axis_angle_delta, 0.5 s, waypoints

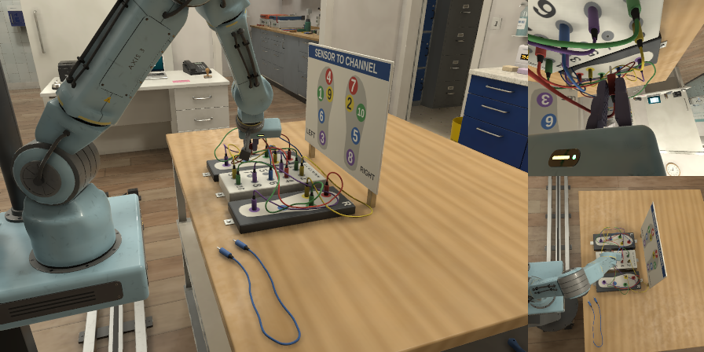R 475 205 125, 9 52 -85, -98 18 0, 11. Base. Camera 204 -741 480, 29 87 -41, 95 -32 0

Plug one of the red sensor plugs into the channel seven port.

position: 0.0 0.2 -3.3; rotation: 0.97 -0.21 -0.07 4.1; gripper: 0.0
base: 0.0 0.0 0.0
